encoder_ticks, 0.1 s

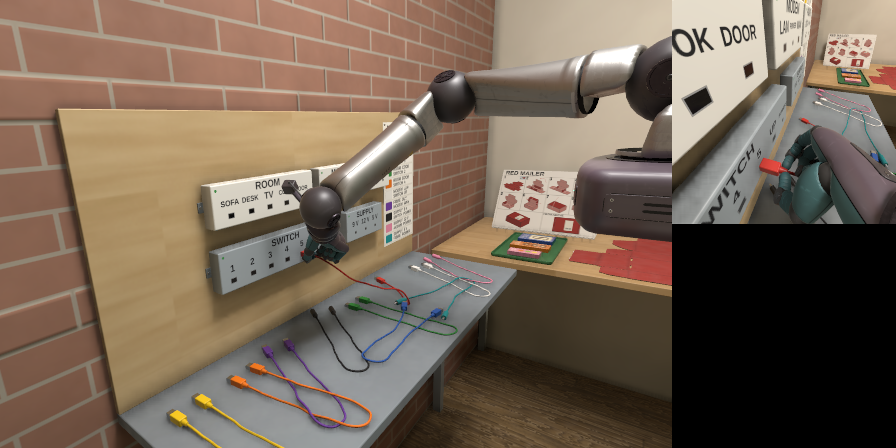R joints 11 89 56 77 56 -86 1, 668 85 981, 59 0 -81, 0 -100 0, 0, tips 17 38 104, 19 56 107, 7 44 66, -10 42 58, -22 42 52. Torso joints 908. Base. Camera 79 723 1278, 61 -76 -24, -79 -62 -4
2169,3062,2685,2924,2686,1071,2056,0,17,38,104,19,56,107,7,44,66,-10,42,58,-22,42,52,908,0,0,2048

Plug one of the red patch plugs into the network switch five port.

2172,3058,2687,2932,2688,1066,2057,16,17,25,107,17,70,108,6,43,71,-10,41,65,-21,39,58,909,1,0,2048
